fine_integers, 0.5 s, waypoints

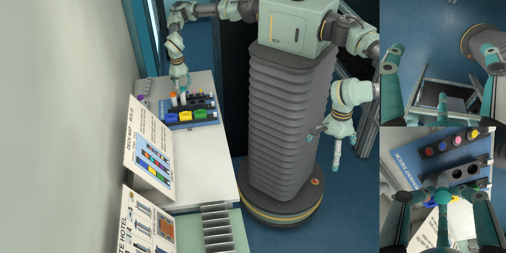R 367 -403 155, 0 1 -100, 4 100 1, 29, tips 0 -22 146, 20 11 146, -19 11 146. L 455 382 272, 0 0 -100, 0 -100 0, 142, tips 0 82 147, 71 -41 147, -71 -41 147. Base. Camera 1297 593 1136, -51 -53 -67, -65 75 -11
36663,-40325,15526,672,31366,205,2857,0,-2249,14603,1965,1110,14615,-1873,1114,14648,45518,38157,27155,31412,-1,-28,14210,0,8200,14657,7110,-4104,14653,-7108,-4105,14653,0,0,0

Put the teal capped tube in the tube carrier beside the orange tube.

36663,-40325,14126,677,31363,207,1365,0,-1572,14327,1122,653,14272,-985,549,14219,45526,38163,27143,31413,-4,-28,14210,0,8202,14656,7111,-4104,14652,-7109,-4106,14652,-42,58,6
